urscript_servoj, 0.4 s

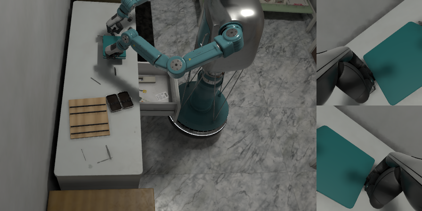R joints 76 14 -64 68 45 -74 53, 639 -57 242, -17 16 -97, 98 -2 -17, 0, tips 21 44 80, 16 52 126, 6 44 75. L joints 76 23 -64 72 51 -72 48, 641 118 244, -17 -16 -97, -99 0 17, 0, tips 21 -44 80, 17 -49 125, 6 -44 74. Torso joints 255. Base. Camera 661 1360 1598, -14 -56 -82, -99 7 13
servoj([1.3231, 0.2375, -1.1206, 1.1868, 0.7906, -1.2963, 0.9241]) # right
rq_move(255) # right
set_thumb([0.021, 0.044, 0.080]) # right
set_index([0.016, 0.052, 0.126]) # right
set_middle([0.006, 0.044, 0.075]) # right
servoj([1.3202, 0.3968, -1.1200, 1.2625, 0.8815, -1.2605, 0.8312]) # left
rq_move(255) # left
set_thumb([0.021, -0.044, 0.080]) # left
set_index([0.017, -0.049, 0.125]) # left
set_middle([0.006, -0.044, 0.074]) # left
set_torso([0.255])
set_base([0.000, 0.000, 0.0000])

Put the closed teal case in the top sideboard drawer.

servoj([1.2608, 0.2460, -1.1855, 1.5182, 0.7120, -1.4502, 1.1940]) # right
set_thumb([0.021, 0.045, 0.081]) # right
set_index([0.018, 0.045, 0.124]) # right
servoj([1.1924, 0.6799, -1.0837, 1.7198, 0.8857, -1.3360, 0.9699]) # left
set_thumb([0.021, -0.045, 0.080]) # left
set_middle([0.006, -0.043, 0.075]) # left
